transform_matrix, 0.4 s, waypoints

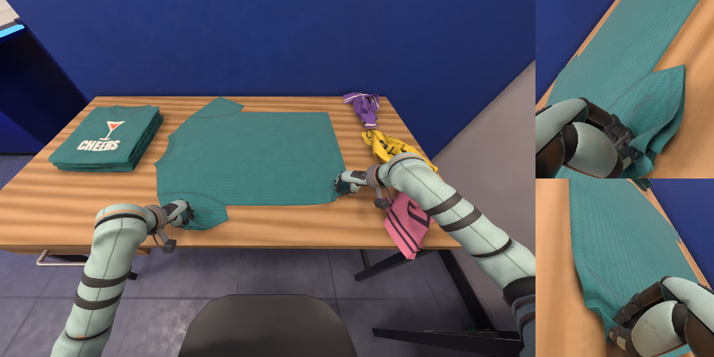R 472 -241 833, 0 0 -100, 70 71 0, 0, tips 15 37 102, 18 49 105, 5 48 105. L 372 234 833, 0 0 -100, -97 26 0, 0, tips 14 -39 101, 19 -47 105, 7 -46 104. Base. Head 0 45. Camera 145 0 1343, 60 0 -80, 0 -100 0
right matrix: -0.710 0.704 0.001 0.472 0.704 0.710 0.003 -0.241 0.002 0.003 -1.000 0.833; gripper: 0.000; thumb: 0.015 0.037 0.102; index: 0.018 0.049 0.105; middle: 0.005 0.048 0.105
left matrix: -0.258 -0.966 0.002 0.372 -0.966 0.258 0.001 0.234 -0.002 -0.001 -1.000 0.833; gripper: 0.000; thumb: 0.014 -0.039 0.101; index: 0.019 -0.047 0.105; middle: 0.007 -0.046 0.104
base: 0.000 0.000 0.000
head: 0.000 0.785

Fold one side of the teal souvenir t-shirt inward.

right matrix: -0.710 0.704 -0.002 0.475 0.704 0.710 0.002 -0.241 0.003 0.000 -1.000 0.843; thumb: 0.018 0.067 0.081; index: 0.016 0.022 0.090; middle: 0.004 0.034 0.097
left matrix: -0.258 -0.966 0.000 0.374 -0.966 0.258 0.001 0.233 -0.001 0.000 -1.000 0.846; thumb: 0.018 -0.067 0.082; index: 0.015 -0.022 0.090; middle: 0.004 -0.035 0.099
